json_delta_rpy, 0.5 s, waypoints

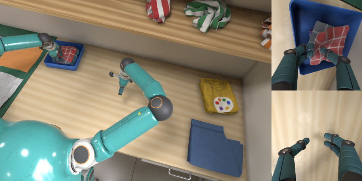R 507 -242 915, 3 14 -99, 100 5 4, 39, tips 0 -29 146, 12 28 147, -12 27 146. L 677 240 852, 32 4 -95, 94 10 32, 17, tips 0 18 145, 12 -16 146, -12 -16 146. Base. Camera -62 -414 1842, 53 8 -84, 24 -97 6

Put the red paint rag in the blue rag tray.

{"right": {"position": {"x": 0.1, "y": -0.3, "z": 0.4}, "thumb": {"thumb_x": 0.0, "thumb_y": -0.1, "thumb_z": 0.0}, "index": {"index_x": 0.0, "index_y": -1.2, "index_z": -0.1}, "middle": {"middle_x": 0.0, "middle_y": -0.2, "middle_z": 0.9}}, "left": {"position": {"x": 2.4, "y": 10.9, "z": 40.0}, "rotation": {"roll": 0.0, "pitch": 0.6, "yaw": 0.0}, "grip": 0.17, "thumb": {"thumb_x": 0.0, "thumb_y": 2.0, "thumb_z": 0.1}, "index": {"index_x": 0.0, "index_y": -2.1, "index_z": 0.2}, "middle": {"middle_x": 0.0, "middle_y": -2.2, "middle_z": 0.3}}}
